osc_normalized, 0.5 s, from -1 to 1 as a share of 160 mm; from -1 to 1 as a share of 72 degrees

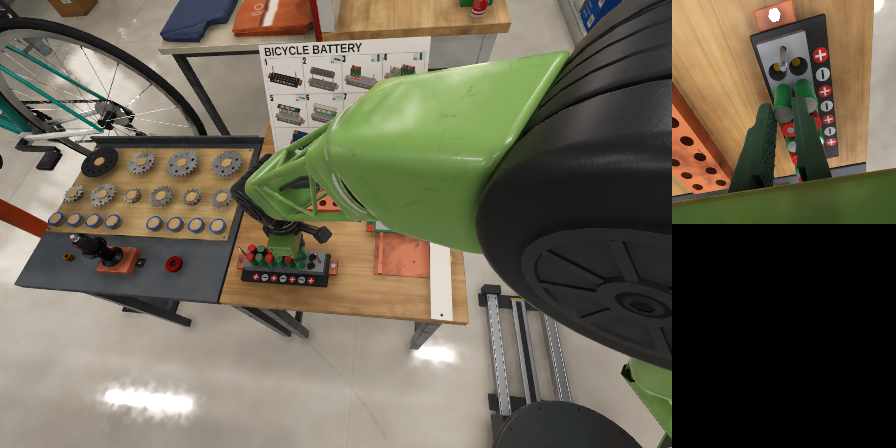R 912 143 76, -1 1 -100, -64 77 2, 17. Camera 595 225 727, 41 -25 -88, -69 -71 -12

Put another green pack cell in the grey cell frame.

[0.005, -0.007, 0.026, 0.000, 0.000, 0.000, 0.38]
